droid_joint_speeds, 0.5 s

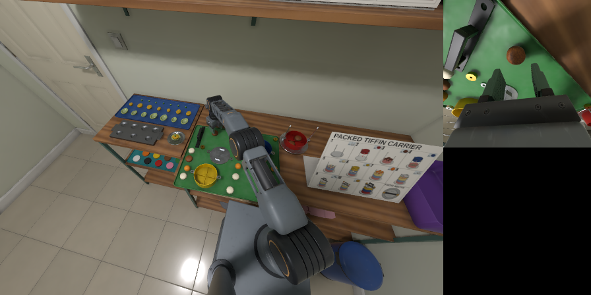R joints -35 75 35 0 69 -20, 587 368 71, 1 1 -100, 82 -57 1, 50. Torso joints 547. Base. Head 14 55. Camera 9 185 744, 55 14 -82, 25 -97 0

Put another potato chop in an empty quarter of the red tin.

[0.00, 0.13, -0.07, 0.00, -0.05, 0.00, 0.47, 0.000, 0.000, 0.000, 0.000, 0.00, 0.00]
